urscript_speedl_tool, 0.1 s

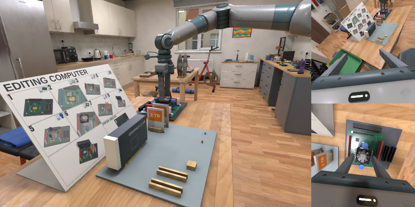R 39 246 830, 0 100 0, 39 0 92, 70. L -3 8 -3, -36 62 70, 93 19 30, 128. Base. Camera 337, -1 32 95, 100 3 0

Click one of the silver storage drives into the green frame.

speedl(in_tool([-0.001, -0.065, -0.152, 0.07, 0.37, 0.00]), a=5) # right
rq_move(116) # right
speedl(in_tool([0.001, -0.002, 0.002, 0.00, 0.00, 0.00]), a=5) # left
rq_move(0) # left
set_base([0.000, 0.000, 0.00])
